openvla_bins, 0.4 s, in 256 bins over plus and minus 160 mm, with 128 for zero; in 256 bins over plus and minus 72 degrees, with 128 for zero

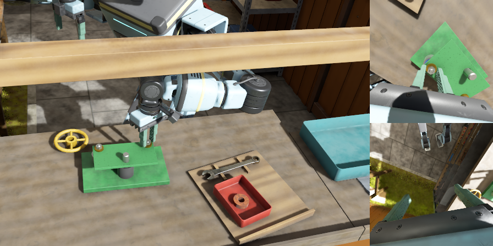R -402 -321 1481, -9 77 63, 78 45 -44, 110. L -116 53 1316, -10 77 62, -71 38 -60, 27. Base. Camera 1848, 10 -77 -63

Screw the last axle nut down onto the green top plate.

128 128 128 128 128 128 255 128 128 128 128 130 129 1 128 128 128
